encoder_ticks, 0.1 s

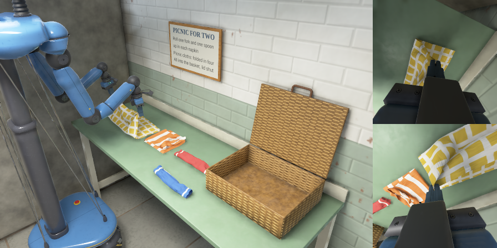R joints -2 11 108 0 -113 -158, 503 -202 976, 11 0 -99, 34 94 4, 2. L joints -4 11 109 -1 -109 100, 524 187 987, 20 0 -98, 97 11 19, 2. Torso joints 762. Base. Camera -380 -1633 1772, 59 66 -47, 74 -67 -3
2027,2169,3282,2047,765,249,2,2002,2178,3286,2038,808,3184,2,762,0,0,2048

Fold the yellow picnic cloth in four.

2028,2201,3211,2043,800,246,3,2000,2213,3208,2035,851,3203,3,762,0,0,2048
